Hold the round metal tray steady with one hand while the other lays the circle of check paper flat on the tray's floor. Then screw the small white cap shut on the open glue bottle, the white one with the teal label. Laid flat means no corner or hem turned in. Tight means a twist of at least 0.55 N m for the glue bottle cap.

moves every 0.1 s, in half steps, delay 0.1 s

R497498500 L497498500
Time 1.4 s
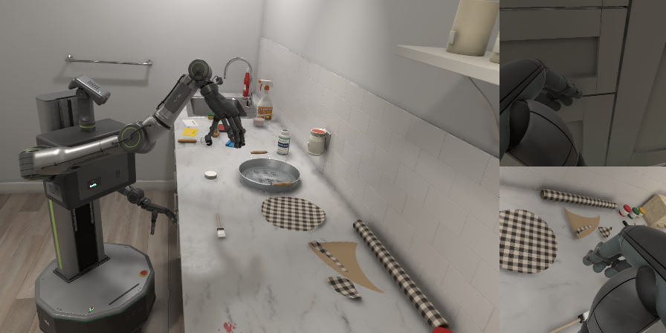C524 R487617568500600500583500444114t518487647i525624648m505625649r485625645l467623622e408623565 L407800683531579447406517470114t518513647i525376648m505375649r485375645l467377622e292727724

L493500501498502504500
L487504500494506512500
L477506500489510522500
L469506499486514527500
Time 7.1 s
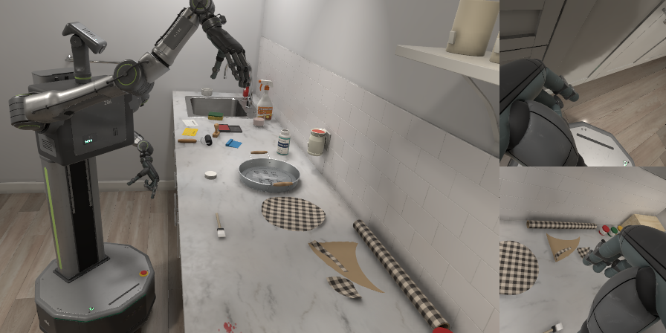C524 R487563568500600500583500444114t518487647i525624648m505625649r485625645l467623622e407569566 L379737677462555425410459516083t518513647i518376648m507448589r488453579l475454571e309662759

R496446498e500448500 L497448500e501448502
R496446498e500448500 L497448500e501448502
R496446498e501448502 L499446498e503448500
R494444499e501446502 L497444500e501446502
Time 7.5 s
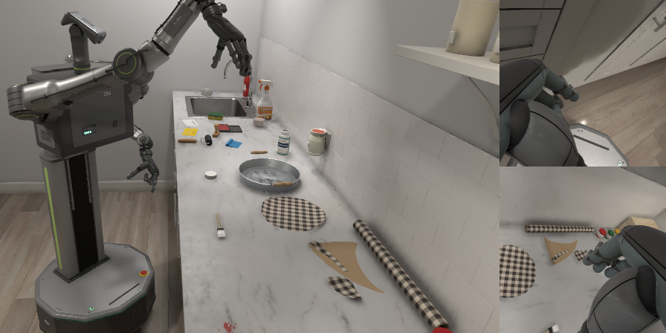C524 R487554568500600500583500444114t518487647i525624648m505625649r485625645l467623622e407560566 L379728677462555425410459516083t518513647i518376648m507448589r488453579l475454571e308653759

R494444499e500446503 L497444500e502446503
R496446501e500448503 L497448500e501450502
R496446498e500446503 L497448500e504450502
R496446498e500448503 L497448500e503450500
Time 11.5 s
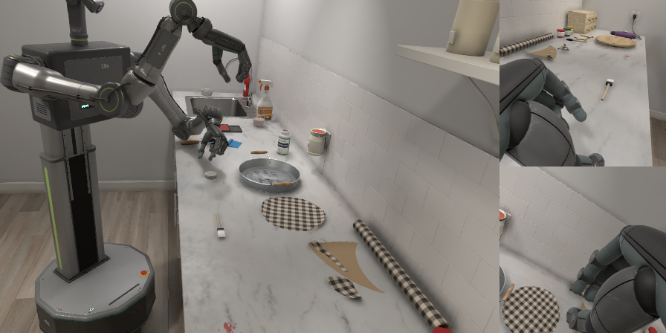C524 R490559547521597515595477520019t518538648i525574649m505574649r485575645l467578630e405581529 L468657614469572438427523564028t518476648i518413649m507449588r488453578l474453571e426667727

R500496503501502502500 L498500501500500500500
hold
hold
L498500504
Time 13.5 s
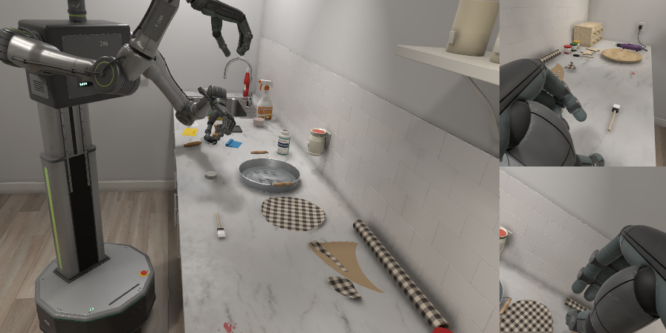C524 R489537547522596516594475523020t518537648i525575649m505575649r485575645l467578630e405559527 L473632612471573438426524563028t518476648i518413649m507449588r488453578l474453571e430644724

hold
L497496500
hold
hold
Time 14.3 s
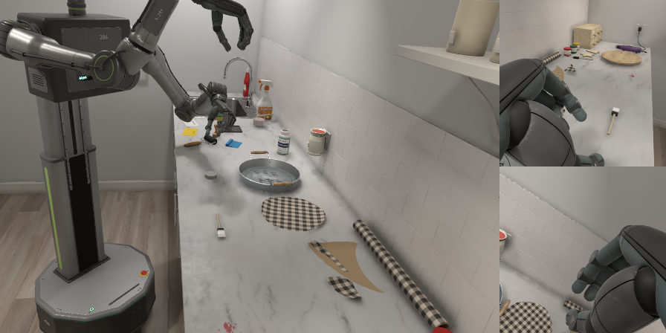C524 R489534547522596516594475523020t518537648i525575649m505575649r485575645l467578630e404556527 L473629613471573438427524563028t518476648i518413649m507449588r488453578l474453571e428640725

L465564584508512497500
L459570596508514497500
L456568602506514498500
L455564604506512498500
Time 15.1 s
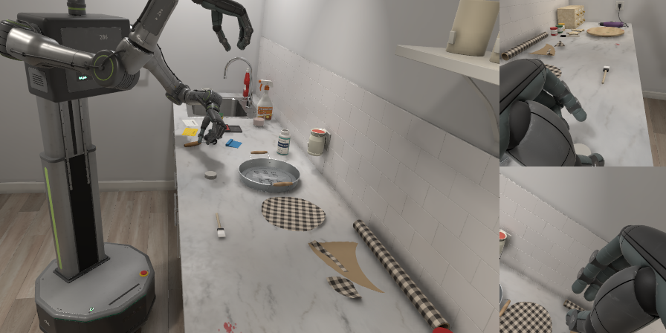C524 R489534547522596516594475523020t518537648i525575649m505575649r485575645l467578630e404556527 L460651645467579448436522574028t518476648i518413649m507449588r488453578l474453571e409626758

L452546617509504498500
L452540617510502497500
L452538617510502497500
L454534618512500496500
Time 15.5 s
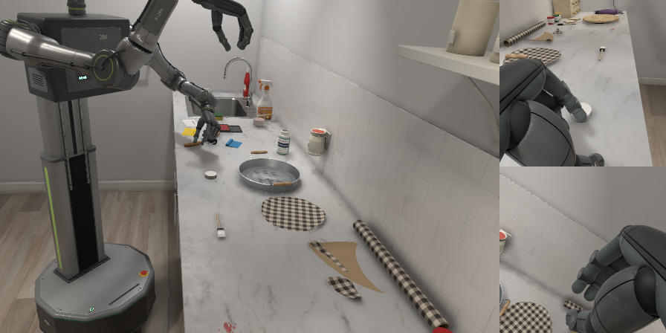C524 R489534547522596516594475523020t518537648i525575649m505575649r485575645l467578630e404556527 L452660666467582453439519577028t518476648i518413649m507449588r488453578l474453571e400611774

L455530620515498496500
L456528622516496495500
L458524620518496496500
L461522618519496495500
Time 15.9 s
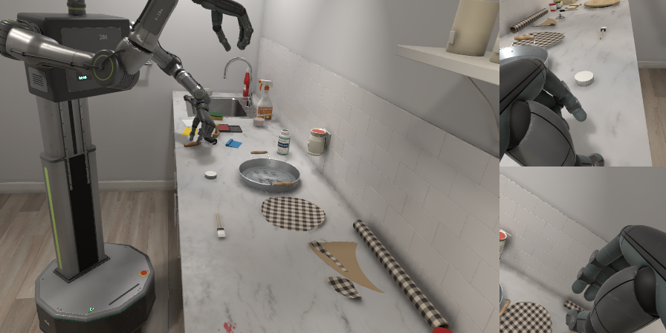C524 R489534547522596516594475523020t518537648i525575649m505575649r485575645l467578630e404556527 L445666687470586459439515577028t518476648i518413649m507449588r488453578l474453571e393592786

L464518613520498497500
L469514596519498495500
L474510574516498498500
L484504544
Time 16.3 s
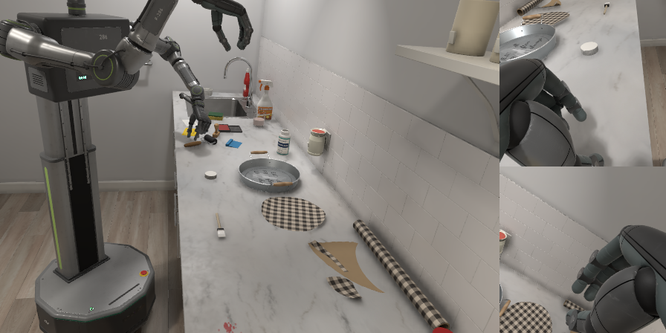C524 R489534547522596516594475523020t518537648i525575649m505575649r485575645l467578630e404556527 L439670707473591469437508577028t518476648i518413649m507449588r488453578l474453571e390574792

L491500520506500501500
hold
hold
hold
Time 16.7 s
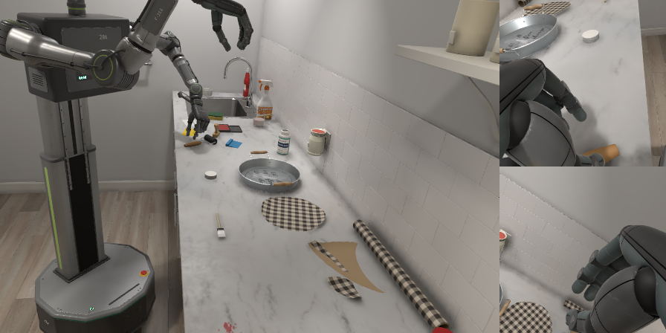C524 R489534547522596516594475523020t518537648i525575649m505575649r485575645l467578630e404556527 L438671713474593473437505577028t518476648i518413649m507449588r488453578l474453571e391569793

hold
hold
L494496499
hold
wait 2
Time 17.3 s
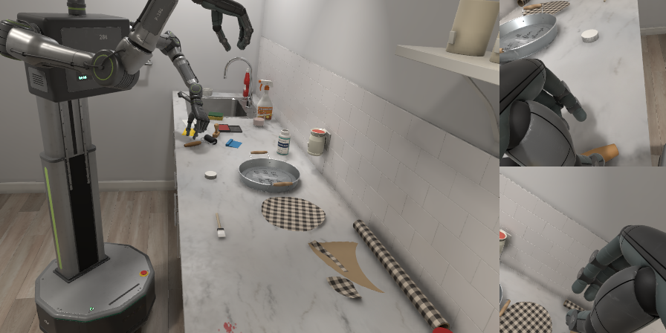C524 R489534547522596516594475523020t518537648i525575649m505575649r485575645l467578630e404556527 L437671713474593473437505577028t518476648i518413649m507449588r488453578l474453571e391568793

L495514507
L494530512499500498500
L496540514
L496536511
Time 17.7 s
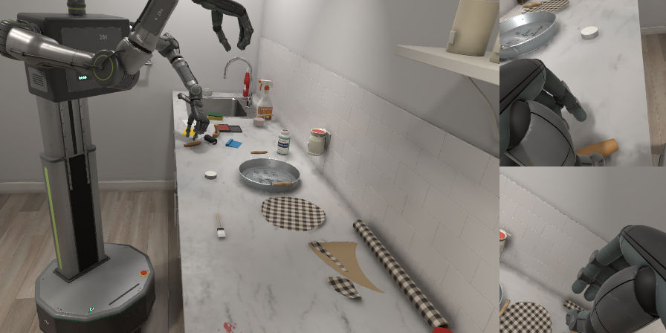C524 R489534547522596516594475523020t518537648i525575649m505575649r485575645l467578630e404556527 L437674714474593473437505577028t518476648i518413649m507449588r488453578l474453571e389571793

L498532507
L498528501
R496498498 L496526501502502499500
L495520504502504499500
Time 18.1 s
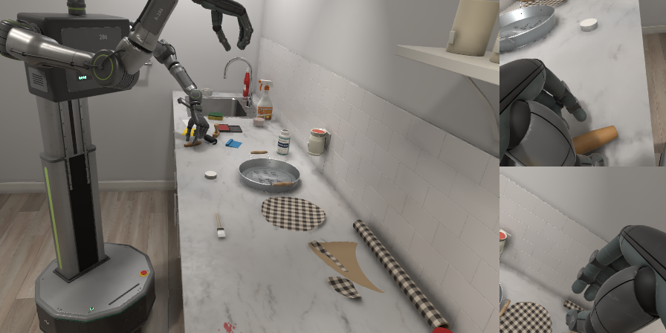C524 R489534547522596516594475523020t518537648i525575649m505575649r485575645l467578630e404556527 L437680715474592472437506577028t518476648i518413649m507449588r488453578l474453571e384580791

L487512516500510500500
L481504525500516500500
L476500531500520500500
L473498534500522500500
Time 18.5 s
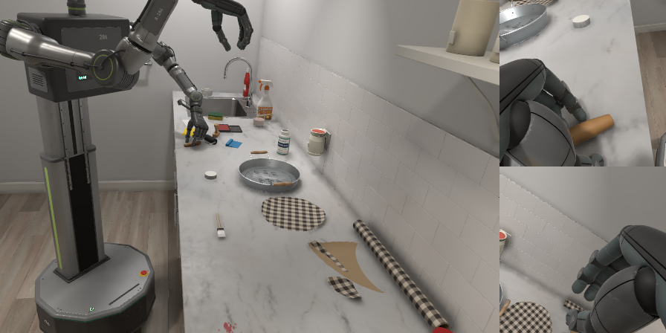C524 R489533547522596516594475523020t518537648i525575649m505575649r485575645l467578630e404556527 L435682718473593474442506581028t518476648i518412649m507449588r488453578l474453571e382583790

L473498534500522500500
L473498534500522500500
L475498533500520500500
L478496527500518500500
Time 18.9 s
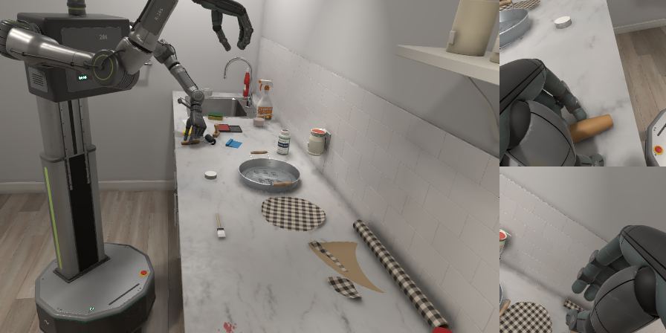C524 R489533547522596516594475523020t518537648i525575649m505575649r485575645l467578630e404556527 L431682724470593478453506588028t518476648i518412649m507449588r488453578l474453571e383580791

L486492514500512500500
L493484498
L498472491500498500500
L500458490500494500500
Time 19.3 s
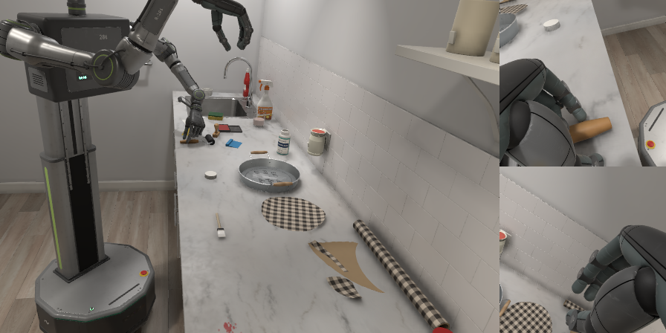C524 R489533547522596516594475523020t518537648i525575649m505575649r485575645l467578630e404556527 L429681726468593480459506591028t518476648i518412649m507449588r488453578l474453571e384578792

L499446493497492500500
L498438494496490498500
L498442497496490498500
L498450497496490498500
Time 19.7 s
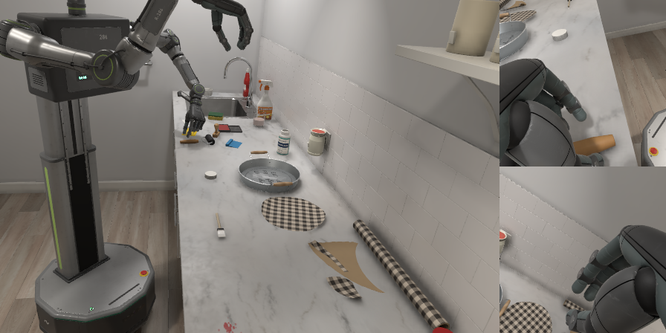C524 R489533547522596516594475523020t518537648i525575649m505575649r485575645l467578630e404556527 L429672725470593477455507589028t518476648i518412649m507449588r488453578l474453571e389566793

L498468497
hold
L497494500
hold
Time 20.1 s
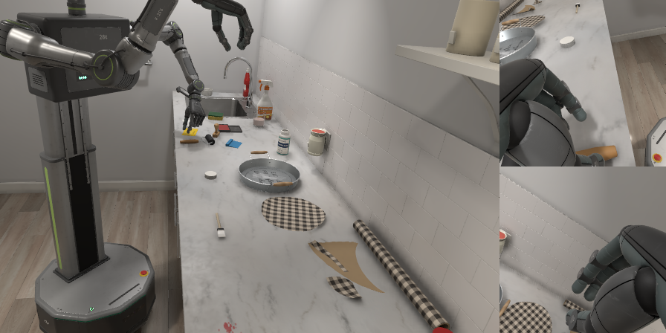C524 R489534547522596516594475523020t518537648i525575649m505575649r485575645l467578630e404556527 L430667724471592475452509587028t518476648i518412649m507449588r488453578l474453571e394555793

hold
L488494489501496507500
L479490476501492517500
L472484456503486526500
L472482443505484532500
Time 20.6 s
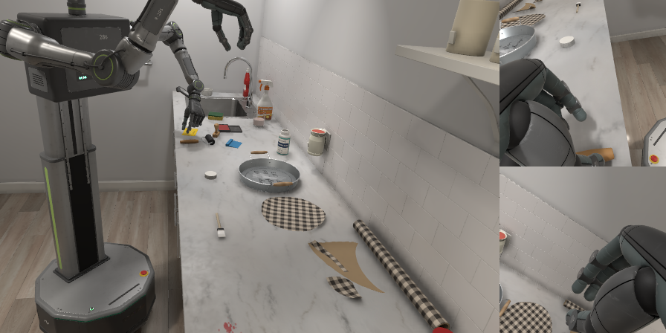C524 R489533547522596516594475523020t518537648i525575649m505575649r485575645l467578630e404556527 L428667723468591474450507586028t518476648i518412649m507449588r488453578l474453571e394556793

L486480427502482529500
L499480419502484522500
L514480412501484514500
L534480407501486502500
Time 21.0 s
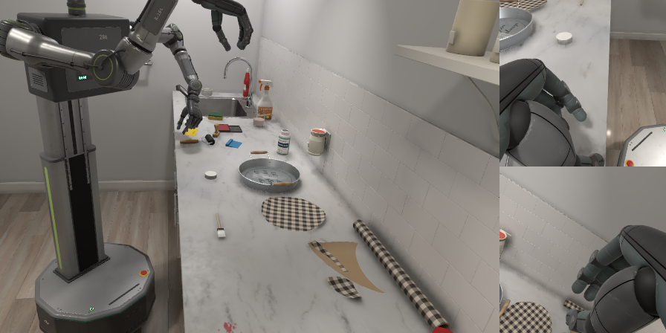C524 R489533547522596516594475523020t518537648i525575649m505575649r485575645l467578630e404556527 L425664711456585472441496581028t518476648i518412649m507449588r488453578l474453571e395560793

L554480401500488490500
L574480400497490477500
L586478406495492468500
L593478414495494461500
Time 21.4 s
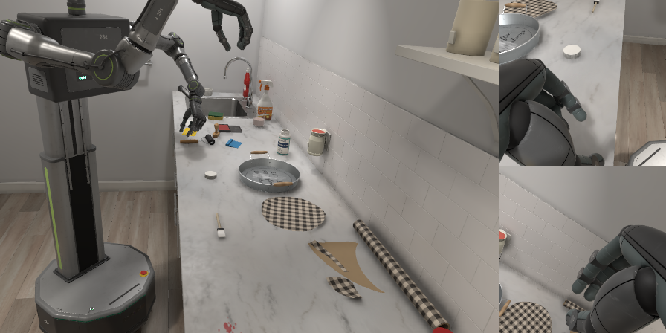C524 R489533547522596516594475523020t518537648i525575649m505575649r485575645l467578630e404556527 L433661695460586469436498577028t518476648i518412649m507449588r488453578l474453571e397572791

L595478420495494458500
L587490413498494458500
R494498499499500498500 L579506404499492463500
R489508499499496496500 L565518395500488472500
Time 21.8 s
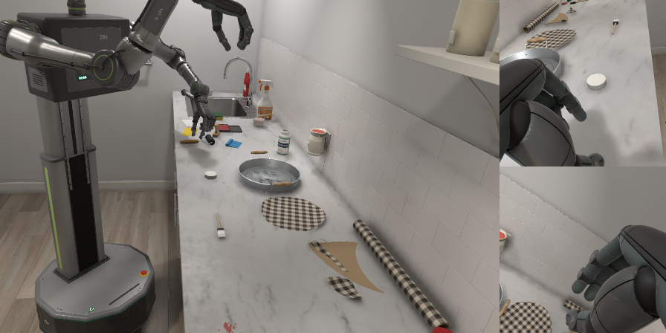C524 R489533547522596516594475523020t518537648i525575649m505575649r485575645l467578630e404556527 L451658680481592466435514575028t518476648i518412649m507449588r488453578l474453571e400588786

R482520496499492493500 L552524392502484480500
R472538494498484488500 L545520386503480488500
R464552490499480483500 L542512380503478490500
R459562490499476480500 L547496376498476491500
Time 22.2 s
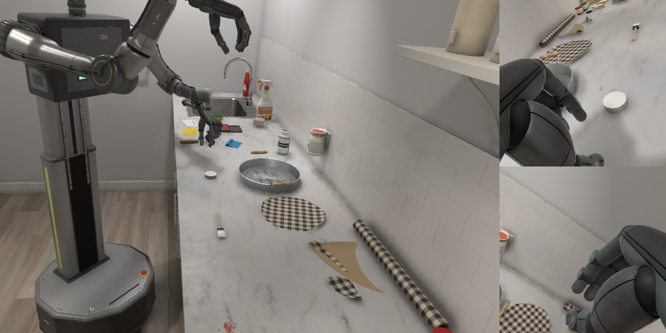C524 R488536547525596516592472527020t518537648i525575649m505575649r485575645l467578630e403561525 L462662662496594466432523569028t518476648i518412649m507449588r488453578l474453571e396622767

R457566488499474480500 L548480377497476490500
R457568491499472480500 L550462383493478488500
R457568491498472478500 L553448389490480485500
R455568492498472478500 L560440399489480483500
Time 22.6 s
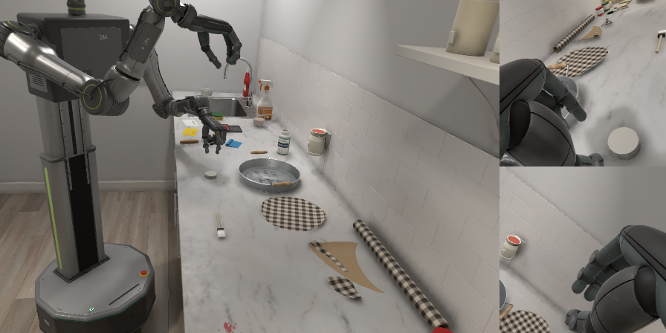C524 R482548545534592519583461541020t518537648i525575649m505575649r485575645l467578630e397577521 L472660640506593464424528559028t518476648i518412649m507449588r488453578l474453571e397645738

R455566492498472478500 L568440405489478480500
R457568491499472480500 L578452408494476482500
R459568490499472480500 L588470408496472485500
R460568488499474480500 L591490405503472490500
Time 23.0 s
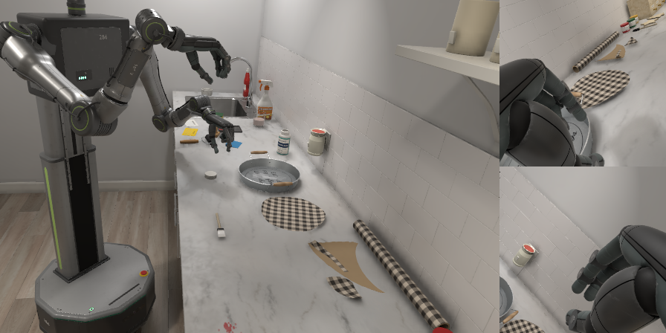C524 R475559544542587524569452554020t518537648i525575649m505575649r485575645l467578630e388592517 L484651623520590460421539547028t518476648i518412649m507449588r488453578l474453571e403654713

R460564488499474480500 L590508401506472495500
R464556490499478483500 L583522396513474500500
R469544494499482486500 L577534391515478503500
R480528498500488490500 L571540387519482505500
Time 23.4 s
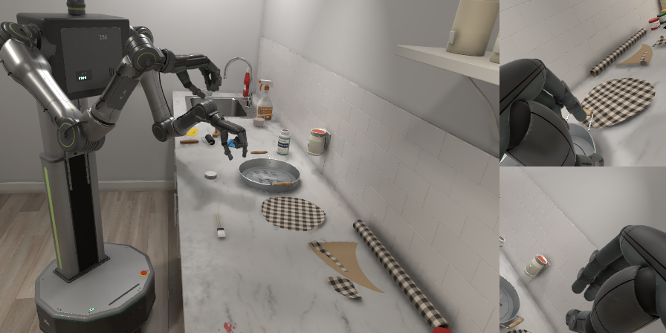C524 R469570542548582530554445564020t518537648i525575649m505575649r485575645l467578630e379604515 L501651606528590466415540535028t518476648i518412649m507449588r488453578l474453571e409656685

L569542387522486505500
R494502502 L571538387522488508500
L578536392522490511500
L579538407520492512500
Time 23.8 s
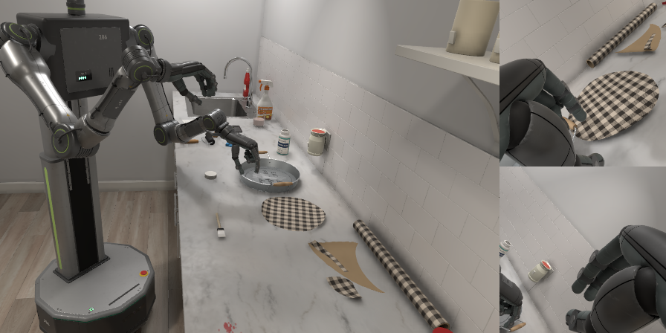C524 R467574542551580533548443567020t518537648i525575649m505575649r485575645l467578630e376608515 L513658587526594480410532531028t518476648i518412649m507449588r488453578l474453571e418650660

R498498501 L574542423517490515500
L565548441515488516500
L555550464512488516500
L543546484511488514500
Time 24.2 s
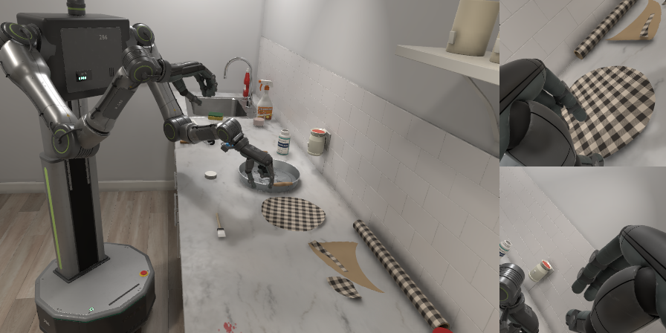C524 R467574542550580533548443566020t518537648i525575649m505575649r485575645l467578630e376608515 L526666572518598491406520528028t518476648i518412649m507449588r488453578l474453571e432637645

L527532499
hold
hold
hold
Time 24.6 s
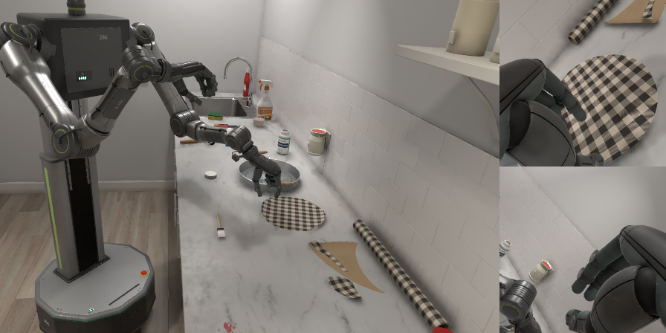C524 R467574542550580533548443566020t518537648i525575649m505575649r485575645l467578630e376608515 L531672570512599497404512524028t518476648i518412649m507449588r488453578l474453571e439630640

hold
hold
hold
R497498502 L500500503
hold
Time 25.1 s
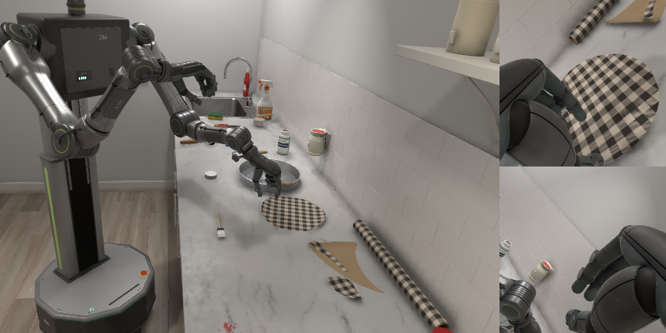C524 R467574542550580533548443566020t518537648i525575649m505575649r485575645l467578630e376608515 L532672570512599497404513524028t518476648i518412649m507449588r488453578l474453571e439630640

L498498504
hold
hold
hold
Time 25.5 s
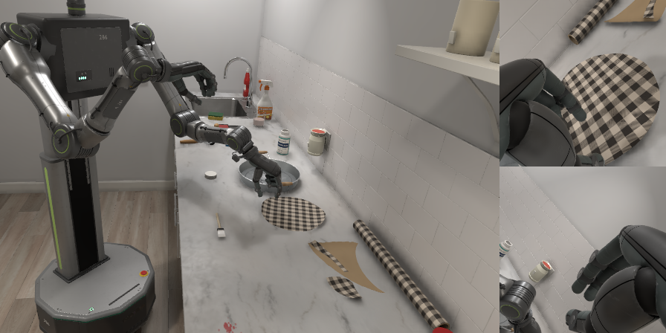C524 R467574542550580533548443566020t518537648i525575649m505575649r485575645l467578630e376608515 L532672570512599497404513524028t518476648i518412649m507449588r488453578l474453571e439630640

L498514504502500509500
L498530504502502516500
L498540504505502519500
L497538502504504518500
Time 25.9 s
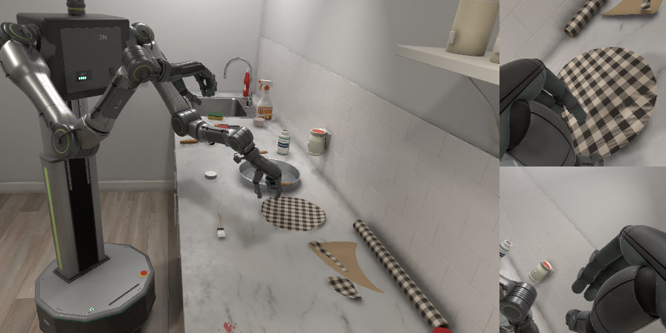C524 R467574542550580533548443566020t518537648i525575649m505575649r485575645l467578630e376608515 L531676571507600498403507525028t518476648i518412649m507449588r488453578l474453571e441629640

L495532504503502513500
L495522504
L497516502
L497514502500500500500
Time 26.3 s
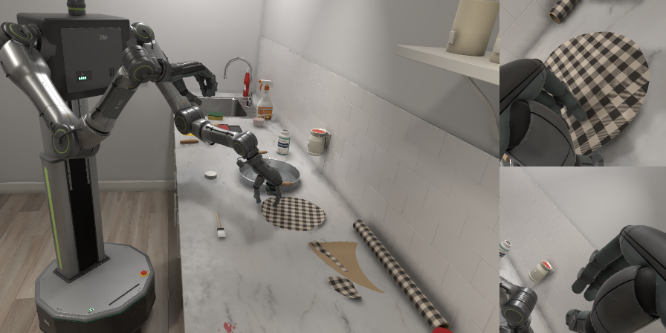C524 R467574542550580533548443566020t518537648i525575649m505575649r485575645l467578630e376608515 L531682571499600500403499526028t518476648i518412649m507449588r488453578l474453571e444626639

hold
L497504502
hold
hold
